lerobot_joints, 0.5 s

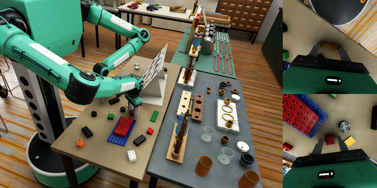R joints 73 5 -109 82 75 -68 27, 512 74 744, -1 0 -100, -83 55 1, 50. L joints 64 31 -118 127 -135 74 -45, 287 105 734, 0 0 -100, -45 89 0, 63. Torso joints 659. Base. Camera 824 -685 1475, -27 76 -59, 92 38 8
{"right_j1.pos": 73.3, "right_j2.pos": 4.7, "right_j3.pos": -109.3, "right_j4.pos": 82.3, "right_j5.pos": 75.3, "right_j6.pos": -67.9, "right_j7.pos": 27.0, "right_grip.pos": 46, "left_j1.pos": 64.2, "left_j2.pos": 31.2, "left_j3.pos": -118.4, "left_j4.pos": 127.3, "left_j5.pos": -134.6, "left_j6.pos": 74.4, "left_j7.pos": -44.7, "left_grip.pos": 57, "t1.pos": 659.0, "forward.pos": 0.0, "left.pos": 0.0, "turn_left.pos": 0.0}

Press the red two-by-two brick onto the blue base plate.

{"right_j1.pos": 72.8, "right_j2.pos": 4.4, "right_j3.pos": -109.4, "right_j4.pos": 81.7, "right_j5.pos": 75.1, "right_j6.pos": -67.7, "right_j7.pos": 26.8, "right_grip.pos": 9, "left_j1.pos": 64.2, "left_j2.pos": 31.2, "left_j3.pos": -118.3, "left_j4.pos": 127.1, "left_j5.pos": -134.4, "left_j6.pos": 74.1, "left_j7.pos": -45.0, "left_grip.pos": 48, "t1.pos": 659.0, "forward.pos": 0.0, "left.pos": -0.1, "turn_left.pos": 0.0}
